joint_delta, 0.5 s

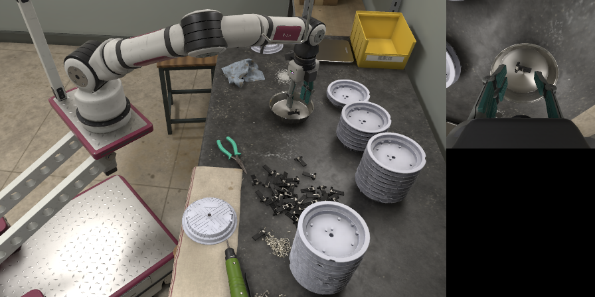R joints -115 -62 -121 75 -54 72 97, 844 -363 72, -1 -1 -100, -98 18 0, 53. Torso joints 301. Camera 27 -955 855, 45 53 -72, 77 -64 0

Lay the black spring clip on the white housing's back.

R497500470517510464643500
